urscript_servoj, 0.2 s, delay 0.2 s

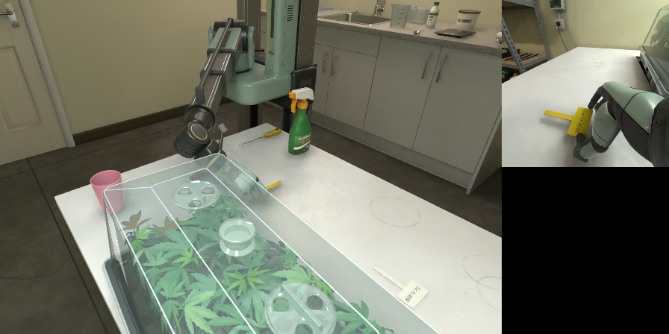R joints -45 81 133 175 50 -78 -46, 413 606 25, -54 -1 -84, -4 100 1, 35, tips 16 12 111, 15 81 110, 6 44 65, -10 41 57. Torso joints 532. Camera 886 1164 566, -53 -66 -53, -78 63 0
servoj([-0.7915, 1.4060, 0.133, 0.175, 0.8651, -1.3613, -0.7960])
rq_move(162)
set_thumb([0.016, 0.012, 0.111])
set_index([0.015, 0.081, 0.110])
set_middle([0.006, 0.044, 0.065])
set_ring([-0.010, 0.041, 0.057])
set_torso([0.532])

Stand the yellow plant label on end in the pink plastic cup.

servoj([-0.7648, 1.4396, 0.130, 0.172, 0.8235, -1.3669, -0.8266])
rq_move(201)
set_thumb([0.016, 0.019, 0.110])
set_index([0.016, 0.074, 0.110])
set_middle([0.006, 0.045, 0.062])
set_ring([-0.010, 0.043, 0.056])
